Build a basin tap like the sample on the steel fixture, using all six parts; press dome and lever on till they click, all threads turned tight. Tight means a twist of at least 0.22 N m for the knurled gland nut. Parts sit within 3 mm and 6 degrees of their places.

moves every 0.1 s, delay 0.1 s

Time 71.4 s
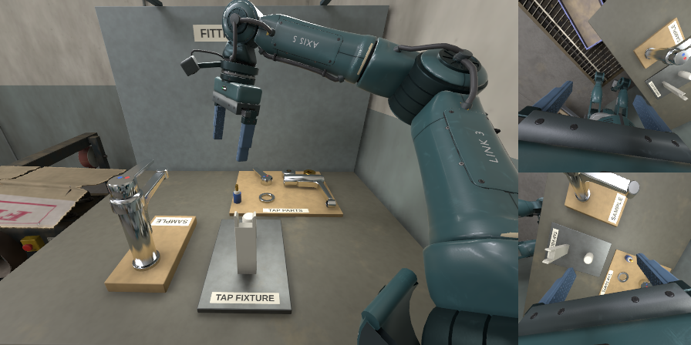C526 R484542360482598502456490589110e560509328 L417514279499600501581500558110e411483208 E464526

R523529546495546501500e508519508
R525528542495543500500e507518507
R526527536496540499500e507516506
R525526532497536499500e506515505
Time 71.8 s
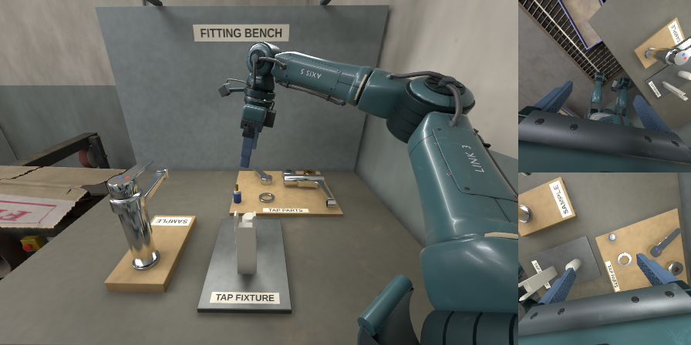C526 R495554378484598506520498598110e563517331 L417514279499600501581500558110e411483208 E464526

R523523526498530499500
R520519521498525499500
R517515515499520499500
R511510510499513500500
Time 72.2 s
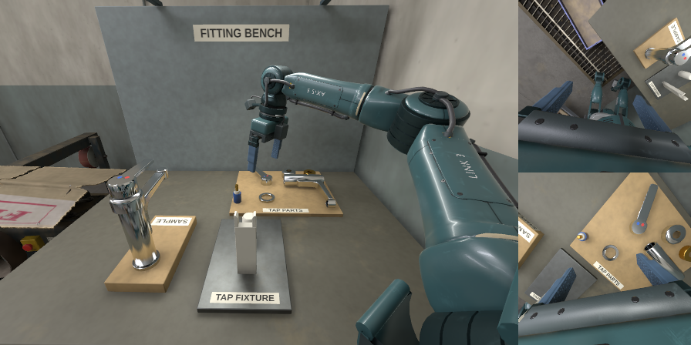C526 R505563389488599509559500581110e565523333 L417514279499600501581500558110e411483208 E464526

R506506506500507500500
R502502502
hold
hold
